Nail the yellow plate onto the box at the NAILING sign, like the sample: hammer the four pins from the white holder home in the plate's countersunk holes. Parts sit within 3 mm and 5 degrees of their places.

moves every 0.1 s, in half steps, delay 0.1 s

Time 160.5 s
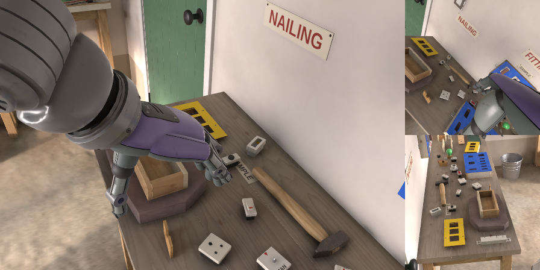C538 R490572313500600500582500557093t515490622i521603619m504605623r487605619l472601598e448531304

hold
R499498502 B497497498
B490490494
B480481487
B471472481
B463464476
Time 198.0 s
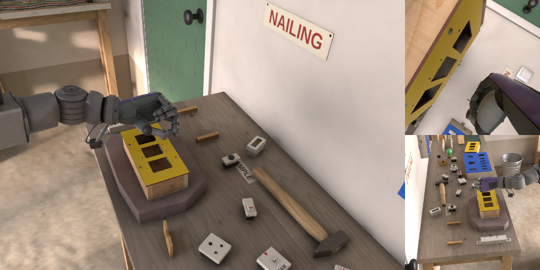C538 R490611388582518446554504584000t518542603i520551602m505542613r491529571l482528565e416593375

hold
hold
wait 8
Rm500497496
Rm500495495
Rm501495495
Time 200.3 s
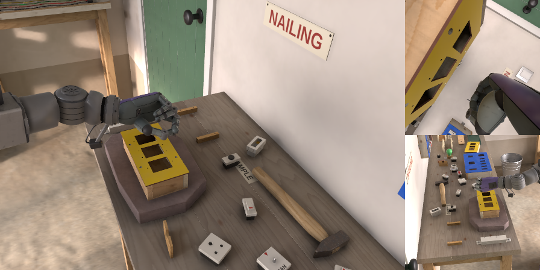C538 R490611388582518446554504584000t518542603i520551602m505540612r491529571l482528565e416593375

Rm500501499
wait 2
Rm500501500
hold
Rm501502501
Rm501502502
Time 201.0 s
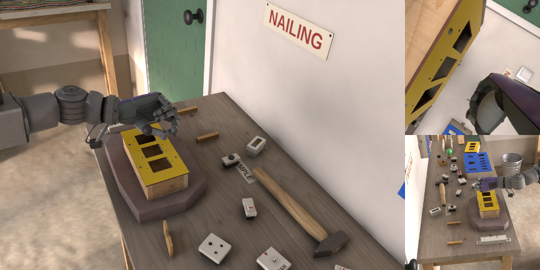C538 R490611388582518446554504584000t518542603i520551602m504539610r491529571l482528565e416593375

hold
hold
hold
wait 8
R499512497
R499526497
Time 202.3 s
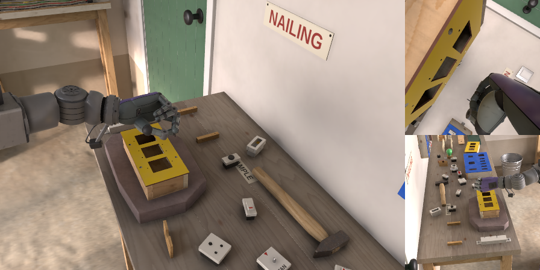C538 R490611388582518446554504584000t518542603i520551602m505541611r491529571l482528565e416593375

R501540498
R501548498502500501500
R501546498
R499540497
R499526497
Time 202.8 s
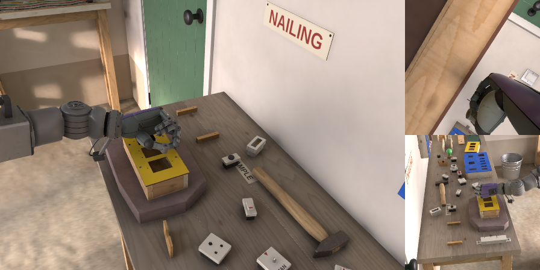C538 R490621388582519446554504584000t518542603i520551602m505541611r491529571l482528565e416601375

R499516497
hold
hold
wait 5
R498500499
hold
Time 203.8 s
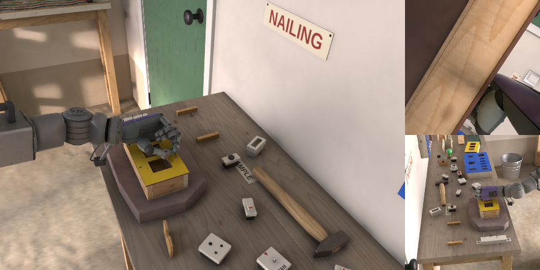C538 R490625388582519446554504584000t518542603i520551602m505541611r491529571l482528565e416604375

hold
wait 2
R498502499
R498510499
R499518497e500518500
R499518497e502520497
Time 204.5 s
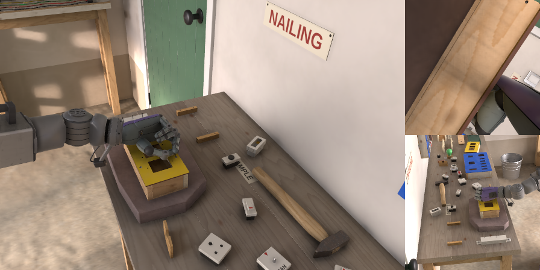C538 R490626388582519446554504584000t517542603i520551602m505541612r491529571l482528565e416605375

Rm500498498
hold
Rm500497497
hold
hold
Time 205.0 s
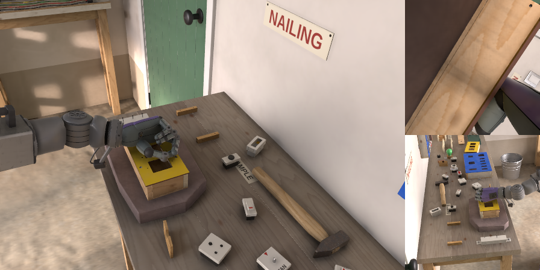C538 R489627388582519447554504584000t517542602i520552602m505539610r491529571l482528565e416607375

R503506499m499500501
R501494498m500503504e503494499
R501488498m500505505
R499490497m500503502e501490498
R499498497e500500500
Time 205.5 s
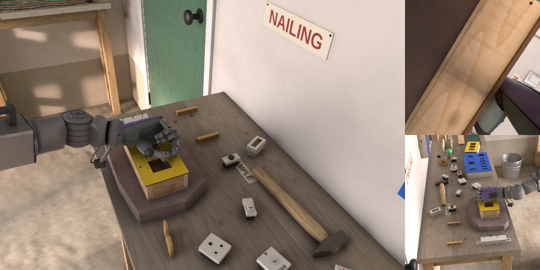C538 R490626388582519446554504584000t518541603i520551601m505540612r491529571l482528565e416606375

Rm500500499
hold
hold
hold
hold
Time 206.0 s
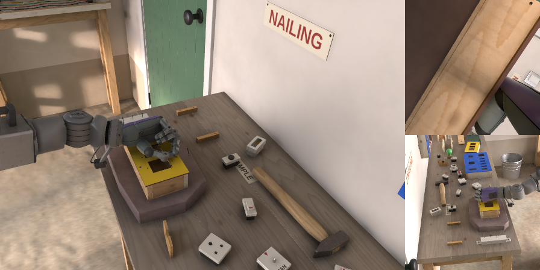C538 R490627388582519446554504584000t517541603i520551601m505540611r491529571l482528565e416606375

hold
Rt500502499i500499499m500499498r500501502l501502503
Rt500497500i499507502m501495478r500501503l500504505
R499496497t500494501i498510503r500501503
Rt500494501m501498483r500501503
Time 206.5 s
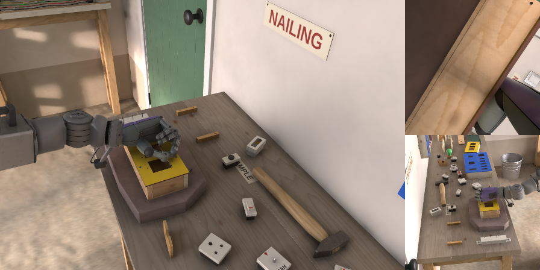C538 R490627388582519446554504584000t518540603i520554602m505537601r492531574l482530568e416606375

R501496498i499505501r500501503l501501502
R500496500
Rm500500498
R499496497
hold
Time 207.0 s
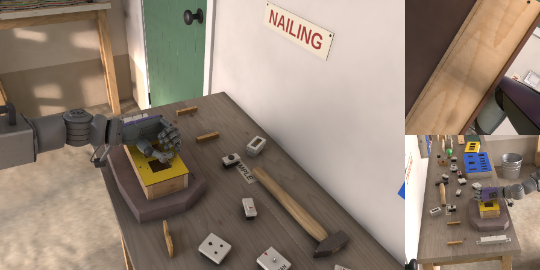C538 R490626389582519446554504584000t517535604i519561604m506537589r492532578l482532570e416606375

Rm500500498
Rm500500499
R498494499
R498490499
R499482497
R499476497
R499468497
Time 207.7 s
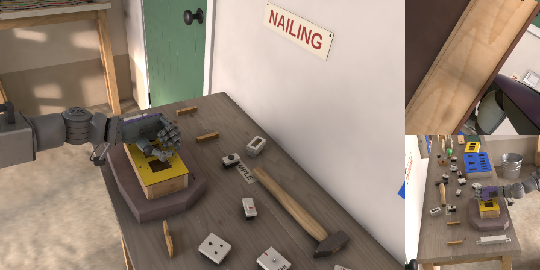C538 R490624388582519446554504584000t517535604i519561604m506537587r492532578l482532570e416604375

R499462497
R501458498
R501460498
R499466497
R499474497
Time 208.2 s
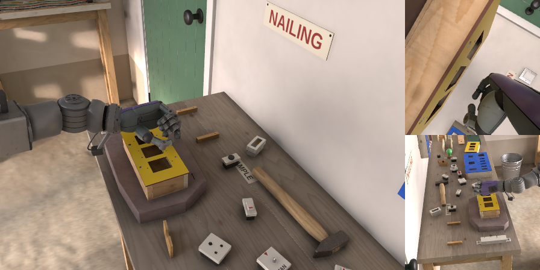C538 R490616388582519446554504584000t517535604i519561604m506537587r492532578l482532570e416597375

R499486497
hold
hold
hold
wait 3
R492498509502502501500t500501499
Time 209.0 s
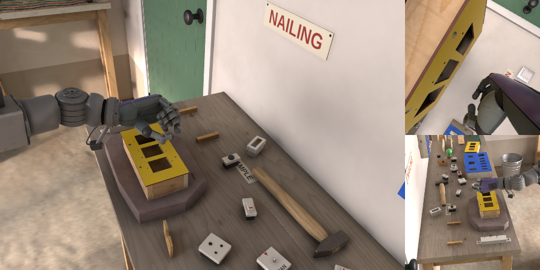C538 R490612388582519446554504584000t517535604i519561604m506537587r492532578l482532570e416594375

R481498521502504501500t501504498i501497499m500499497r500499497l501500498
R466496545504510501500t500501500i500501500m500499500r500499500l500501500
R451496564504514501500i500501500
R437496581506518502500m500500501r500500501
R432496589506520502500
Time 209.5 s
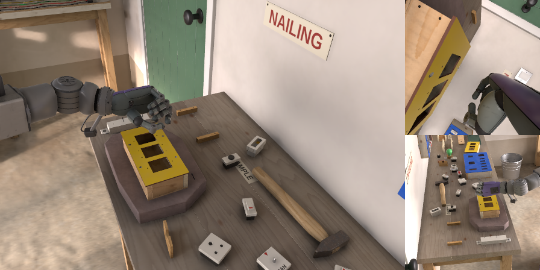C538 R482612398578521441560502580000t518536604i519561604m506536587r492531578l482533570e411594384

R432496589508520503500
R431496591508520503500
R432496589505518503500
R433500588505518503500
R436516582506518502500
